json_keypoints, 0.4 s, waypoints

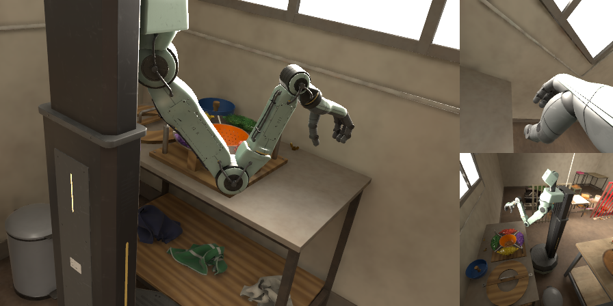R 501 -354 268, 18 -14 -97, 83 -51 23, 55, tips 19 19 148, 27 93 150, 5 93 150, -16 94 146. Base. Camera -693 -755 777, 76 48 -45, 58 -80 13
{"arm": {"points": [478.9, -337.6, 385.0, 469.9, -334.7, 259.6, 532.1, -373.0, 276.7], "thumb": [19.5, 19.0, 148.3], "index": [27.3, 93.4, 150.0], "middle": [5.4, 92.9, 149.8], "ring": [-16.1, 94.0, 145.5]}, "base": [0.0, 0.0, 0.000]}

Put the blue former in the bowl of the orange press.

{"arm": {"points": [478.6, -337.7, 370.5, 469.8, -335.0, 245.2, 531.9, -373.2, 262.4], "thumb": [19.4, 18.5, 148.3], "index": [27.0, 93.1, 149.7], "middle": [5.4, 92.8, 149.8], "ring": [-16.2, 93.8, 145.5]}}
